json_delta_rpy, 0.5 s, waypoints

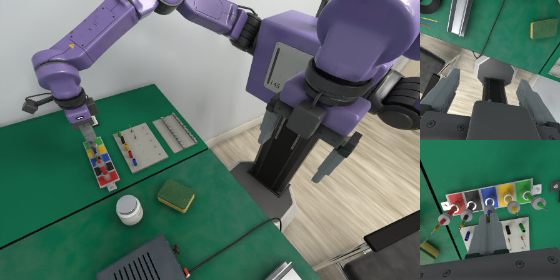R 626 -345 125, 1 0 -100, -17 -98 0, 4. L 431 137 340, 0 0 -100, 0 -100 0, 94. Base. Camera 692 182 600, -51 -44 -74, -71 70 7

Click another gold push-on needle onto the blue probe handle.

{"right": {"position": {"x": -1.7, "y": -0.5, "z": 5.9}, "rotation": {"roll": 0.1, "pitch": 0.4, "yaw": 0.0}, "grip": 0.00}, "left": {"position": {"x": -0.1, "y": 0.0, "z": 0.4}}, "base": {"forward": 0.1, "left": 0.0, "turn_left": 0.0}}
